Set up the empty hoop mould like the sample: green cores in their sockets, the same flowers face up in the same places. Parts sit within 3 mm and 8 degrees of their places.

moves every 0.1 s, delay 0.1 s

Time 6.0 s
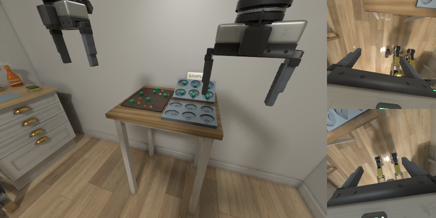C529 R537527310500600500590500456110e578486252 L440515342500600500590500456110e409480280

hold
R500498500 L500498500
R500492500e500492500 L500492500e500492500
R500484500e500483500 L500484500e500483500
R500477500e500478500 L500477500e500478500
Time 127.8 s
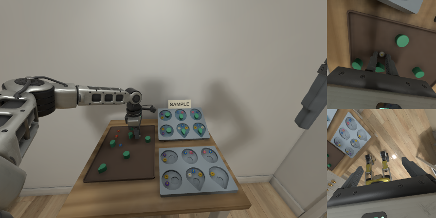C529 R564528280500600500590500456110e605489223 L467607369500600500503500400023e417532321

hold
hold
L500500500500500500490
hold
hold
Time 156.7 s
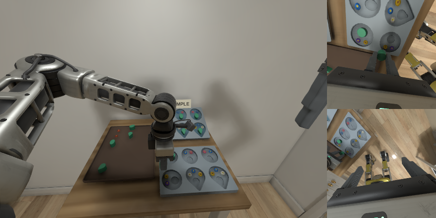C529 R564527280500600500590500456110e605489223 L502593317499600500507500400025e433519325

L513510493
L505505498
L501502500
hold
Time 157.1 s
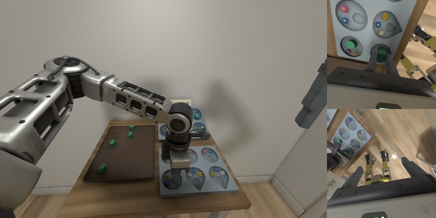C529 R564527280500600500590500456110e605489223 L509597313500600499507499400025e441521327

hold
hold
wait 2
L500505500
L500511500
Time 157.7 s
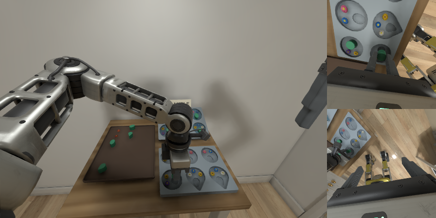C529 R564527280500600500590500456110e605489223 L509597313500600500507500400025e441521327

L500515500
L500514500e503503501
L499510500
L500505501
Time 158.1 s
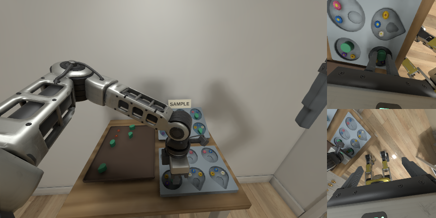C529 R564527280500600500590500456110e605489223 L509603313500600499507499400025e443523327

hold
L500502500
hold
hold
L500500500500501500512
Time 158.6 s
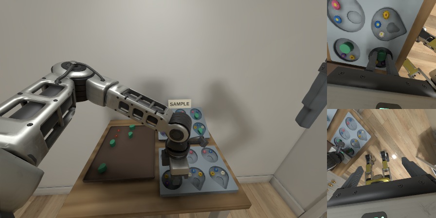C529 R564527280500600500590500456110e605489223 L509604313500600500507500400025e443523327

hold
hold
hold
L500496500
L500489500500499500500
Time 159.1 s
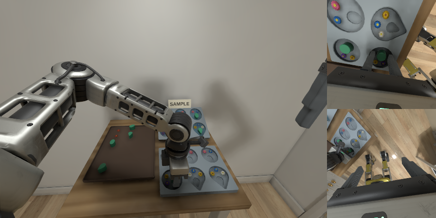C529 R564527280500600500590500456110e605489223 L509603313500600500506500400037e443523327

L497484504500498500500
L493483509500497500500
L486484520500495500500
L477486532500492500500
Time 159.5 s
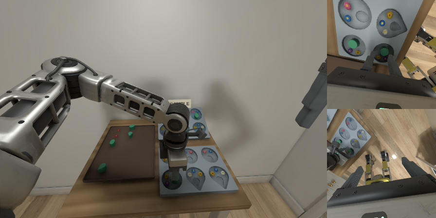C529 R564527280500600500590500456110e605489223 L507597316500600500510500400037e440521326

L470489540500491500500
L468492542500491500500e470501491
L468495543500492500500e475500491
L468496544500492500500
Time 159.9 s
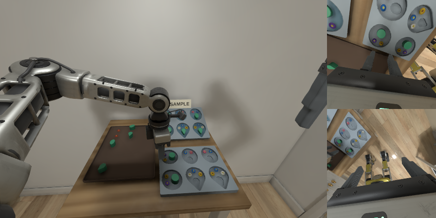C529 R564527280500600500590500456110e605489223 L494593333500600500523499403037e426521323

L468498544500491501500
L468499544501491501500
L468500544501491500500
L468501544500491500500
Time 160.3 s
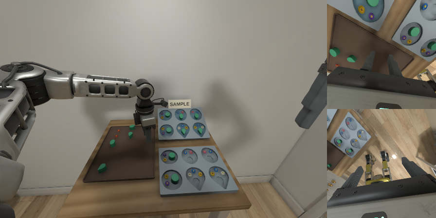C529 R564528280500600500590500456110e605489223 L480592352500600500535500406037e418523320

L468502544500491500500e499502500
L468504544501491500500
L469505543501491500500
L470507541501491501500
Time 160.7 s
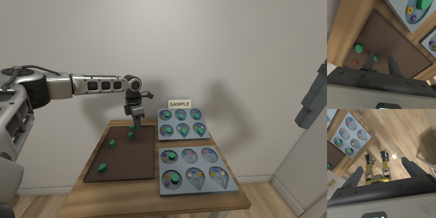C529 R564528280500600500590500456110e605489223 L466593371501600499548499412037e416525320

L476509534501493501500
L484511523501496500500
L492509512500498500500
L497504505
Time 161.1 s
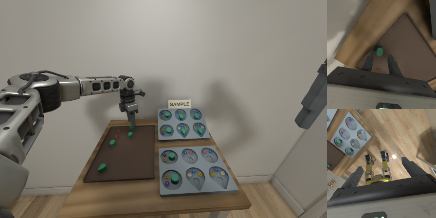C529 R564528280500600500590500456110e605489223 L457597383500600500555500417037e420529322

hold
L501500500501500500500
hold
hold
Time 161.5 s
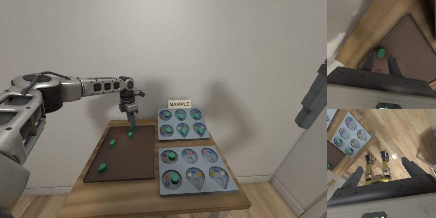C529 R564528280500600500590500456110e605489223 L457598384500600500556500417037e421530323

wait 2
L500505500500500500495
L500510500
L500512500
L500511500
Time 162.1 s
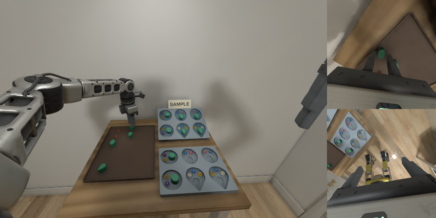C529 R564528280500600500590500456110e605489223 L457600384500600500556500417032e421531323

L500508500e503500502
L500505500
hold
hold
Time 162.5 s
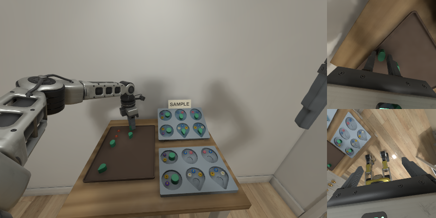C529 R564528280500600500590500456110e605489223 L457603384500600500556500417032e422531323

hold
L500500500500500500484
hold
hold
hold
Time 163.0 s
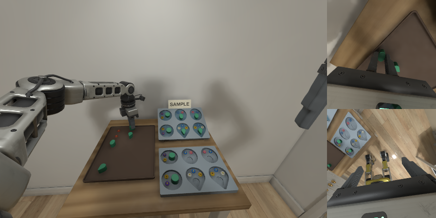C529 R564528280500600500590500456110e605489223 L457604384500600500556500417020e422531323

L500497500
L500492500500500500495
L504487498500498500500
L509484494500494500500
L519484487500490500500
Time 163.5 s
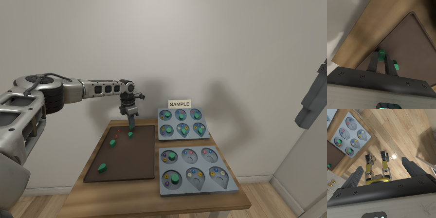C529 R564528280500600500590500456110e605489223 L457601384500600500557500417020e422530323

L530485478500486500500
L538487472500483500500e504488500
L542491469499482500500e509489502
L543494469499482500500e512491503
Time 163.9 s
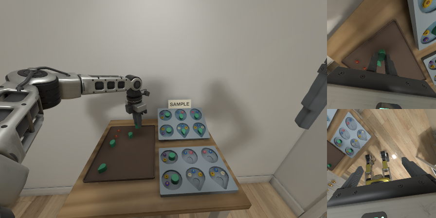C529 R564527280500600500590500456110e605489223 L469594375500600501572501430019e422526322

L543496469499483500500e515492504
L543497469500483499500e518492505
L543498469500482499500e521492505
L543499469500482500500e525493505
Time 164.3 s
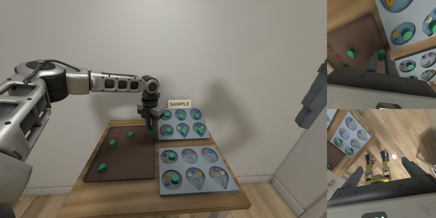C529 R564528280500600500590500456110e605489223 L488592362500600500587500451019e428522324

L543500469499482500500e528494505
L543501469500482499500e530493504
L543503468500482499500
L542504470500482500500
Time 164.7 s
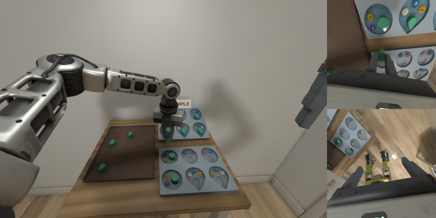C529 R564527280500600500590500456110e605489223 L506592348500600500597500476019e440519326

L540506471500483500500
L533508476500485500500
L522510484500490499500e522501499
L512508492500495499500
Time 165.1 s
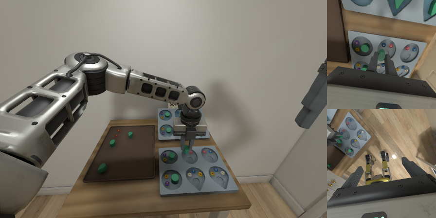C529 R564527280500600500590500456110e605489223 L523594336499600500600501500019e455518327

L505504497
hold
hold
hold
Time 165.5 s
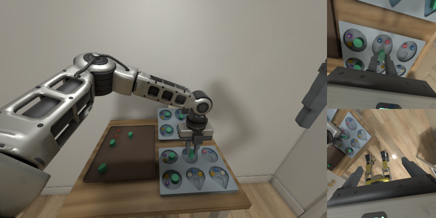C529 R564527280500600500590500456110e605489223 L526596334500600500600500505019e458519326

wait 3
L499506500
L499512500
L500515501
L500513501
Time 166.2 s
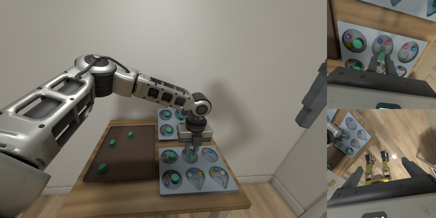C529 R564527280500600500590500456110e605489223 L526599334500600500600500504019e458520327

L500510500
L500506500
L500503500
hold
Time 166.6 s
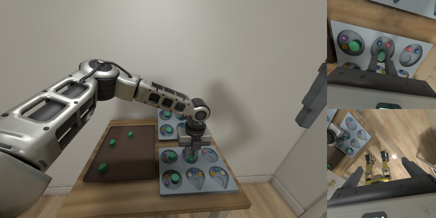C529 R564527280500600500590500456110e605489223 L526603334500600500600500504020e459522327

hold
hold
L499501502
hold
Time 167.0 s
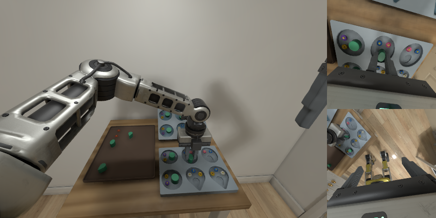C529 R564527280500600500590500456110e605489223 L526603334500600500600500504020e459522327

L498500501
L498500499
L499500498
L500500498
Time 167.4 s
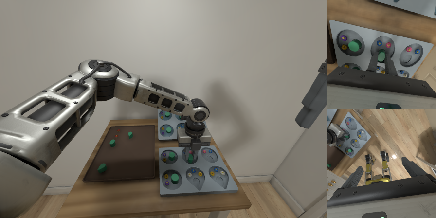C529 R564527280500600500590500456110e605489223 L526603334501600500600499504020e458522327

L501500499
L502500500
L501500502
L500500504
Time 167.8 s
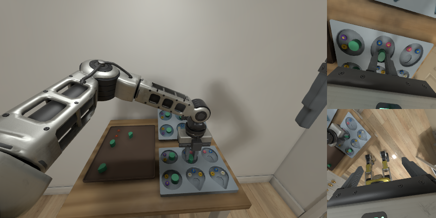C529 R564527280500600500590500456110e605489223 L526603334500600500600500504019e459522327

L498500503
hold
L498500501
L498500499
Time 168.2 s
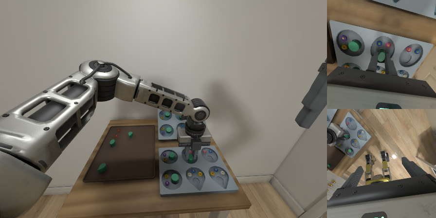C529 R564527280500600500590500456110e605489223 L526603334500600500600500504020e459523327

L499500499
L500501500
hold
hold
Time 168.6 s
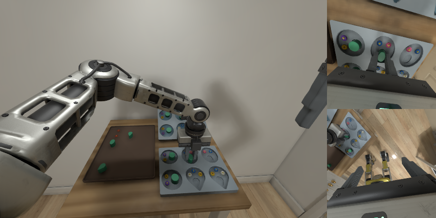C529 R564527280500600500590500456110e605489223 L526603334500600500600500504020e459523327

L500501500500500500512
hold
hold
hold
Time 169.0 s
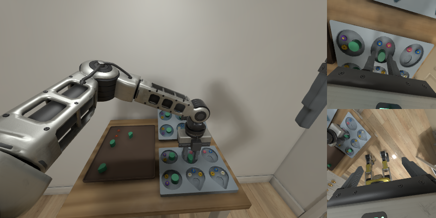C529 R564527280500600500590500456110e605489223 L526604334500600500600500504032e459523327

L500498500
L500492500
L499485500
L492482502e491487498
L483483504
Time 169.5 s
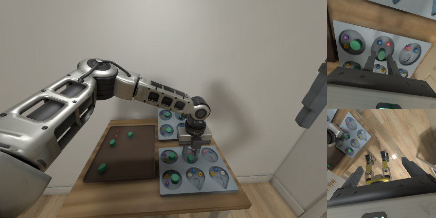C529 R564527280500600500590500456110e605489223 L526600334500600500600500504032e458521327

L469485508500501500500
L457488511
L450491512499501500500
L448493512e452498492
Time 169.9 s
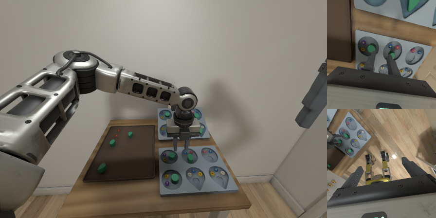C529 R564527280500600500590500456110e605489223 L513594337500600500600500504032e445517326

L447496513500501501500e454500489
L447497513e454503486
L447499512500501500500e456507484
L448499512500502500500
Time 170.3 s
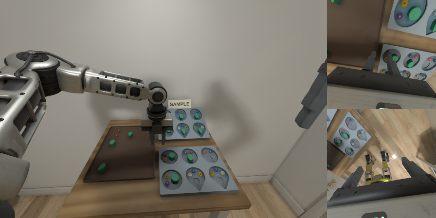C529 R564527280500600500590500456110e605489223 L491592342500600500600500502032e424518321

L448501513
L448502513e461519478
L447503513500501501500
L447504513
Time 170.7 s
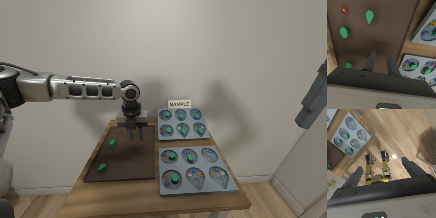C529 R564528280500600500590500456110e605489223 L468592348501600500600499500032e406524313

L450506512
L454508511500501500500
L466510508
L479510505
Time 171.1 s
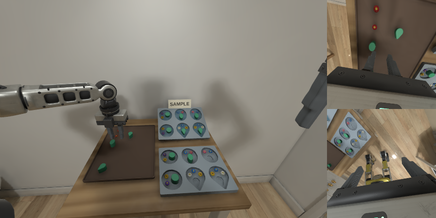C529 R564527280500600500590500456110e605489223 L446594353501600500600499499032e394531303

L490507503
L497503501
hold
hold
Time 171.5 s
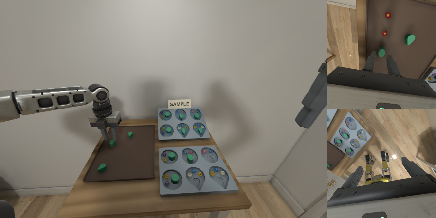C529 R564527280500600500590500456110e605489223 L440597354500600500600500498032e392532301

hold
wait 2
L500505500
L500510500
L500512501
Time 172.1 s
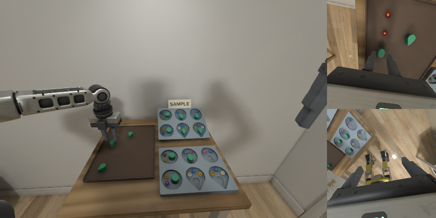C529 R564527280500600500590500456110e605489223 L440599354500600500600500498032e393532301

L500511500
L500508500
L500505500
hold
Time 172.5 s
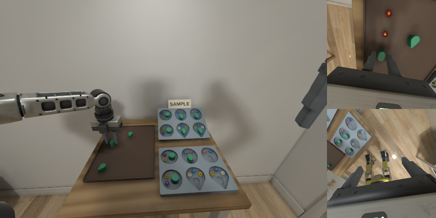C529 R564527280500600500590500456110e605489223 L440603354500600500600500498032e393533302

L500501500
hold
hold
L500500500500500500484
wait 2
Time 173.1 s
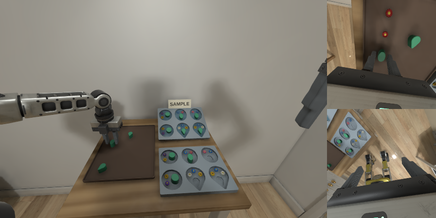C529 R564527280500600500590500456110e605489223 L440603354500600500600500498020e393533302

hold
L500499500
L500494500500500500495
L501489500
L507486499
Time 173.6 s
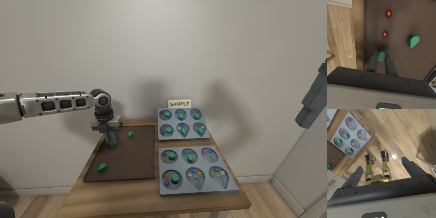C529 R564527280500600500590500456110e605489223 L440602354500600500600500498020e393533302

L517485497
L531486494
L543488493500499500500
L549490491
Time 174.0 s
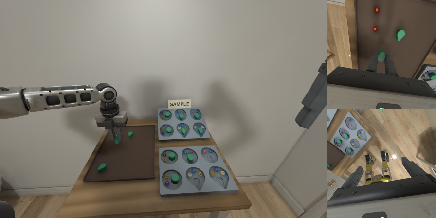C529 R564527280500600500590500456110e605489223 L450596353500600500600500499020e396531304

L551493490500499500500
L551494490500499500500
L552495491e534487522
L552497491500499499500e538488521
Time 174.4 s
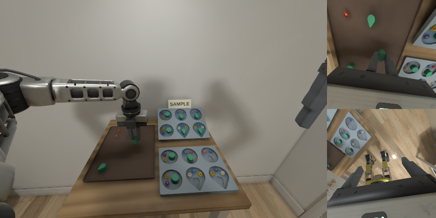C529 R564527280500600500590500456110e605489223 L472592349500600500600500500020e407526314

L552498491e540490519
L552498490500499500500
L551498490500499500500
L551499491500499499500
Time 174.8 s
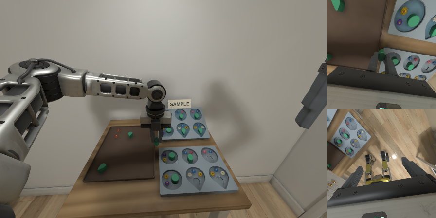C529 R564527280500600500590500456110e605489223 L495591344499600500600501502020e425522323

L552500491500499499500
L552501491e549497506
L552502490500499500500
L552502491
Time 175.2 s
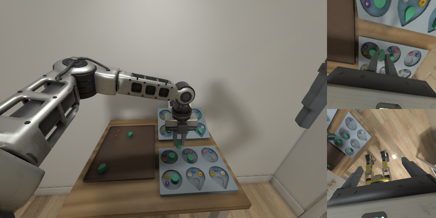C529 R564527280500600500590500456110e605489223 L517592340500600500600500503020e446521327

L551504491
L549505491501499499500
L545507491e543506491
L533508494
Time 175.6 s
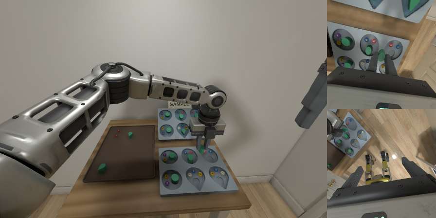C529 R564527280500600500590500456110e605489223 L539594336500600500600500505020e467524326

L521509497
L510506499
hold
hold
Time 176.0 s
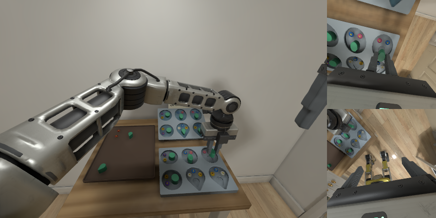C529 R564528280500600500590500456110e605489223 L547597335500600500600500505020e478527323

hold
hold
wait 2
L500506500500499500500
L500512500500498500500
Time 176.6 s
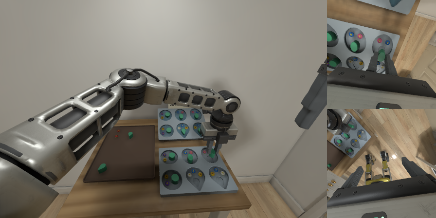C529 R564528280500600500590500456110e605489223 L547597335500600500600500505020e477527323

L499515500
L500513500500499500500
L500510500
L500506500
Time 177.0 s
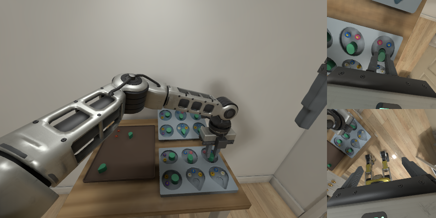C529 R564528280500600500590500456110e605489223 L547603335500600500600500507019e478530323

hold
hold
hold
L500500500500500500512
hold
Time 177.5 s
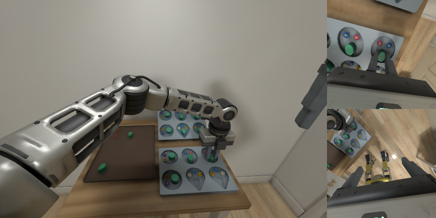C529 R564528280500600500590500456110e605489223 L547604335500600500600500507020e478531323

hold
hold
L500496500
L500489500
L496484501
